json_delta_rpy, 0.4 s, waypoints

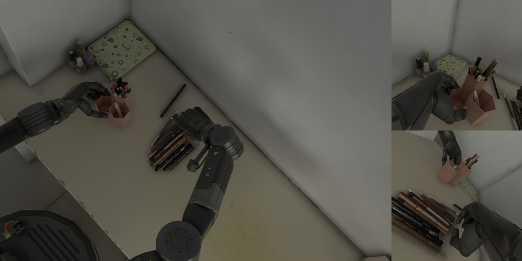R 667 -57 776, 13 13 -98, -2 99 13, 3, tips 18 34 106, 18 61 108, 6 43 74, -10 40 66, -22 39 59. L 535 153 802, 53 -52 -67, -71 -71 0, 48, tips 15 -12 124, 21 -74 125, 4 -75 126, -13 -71 122, -28 -71 109. Camera 258 -246 1956, 34 13 -93, 70 -69 16

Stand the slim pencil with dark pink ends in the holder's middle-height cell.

{"right": {"position": {"x": -0.2, "y": -0.4, "z": -17.1}, "rotation": {"roll": 0.0, "pitch": 0.0, "yaw": -0.2}, "thumb": {"thumb_x": 0.0, "thumb_y": 0.1, "thumb_z": 0.0}, "index": {"index_x": 0.0, "index_y": -0.2, "index_z": -0.1}, "middle": {"middle_x": 0.0, "middle_y": 0.2, "middle_z": 0.3}, "ring": {"ring_x": 0.0, "ring_y": 0.0, "ring_z": 0.1}, "little": {"little_x": 0.2, "little_y": 0.0, "little_z": 0.0}}, "left": {"position": {"x": 0.0, "y": -0.2, "z": -0.1}, "grip": 0.35, "thumb": {"thumb_x": 0.2, "thumb_y": -8.9, "thumb_z": -0.6}, "index": {"index_x": -0.2, "index_y": 3.5, "index_z": -0.6}, "middle": {"middle_x": 0.0, "middle_y": 2.6, "middle_z": -1.4}, "ring": {"ring_x": 0.1, "ring_y": 1.0, "ring_z": -0.1}, "little": {"little_x": 0.1, "little_y": -0.8, "little_z": -0.1}}}
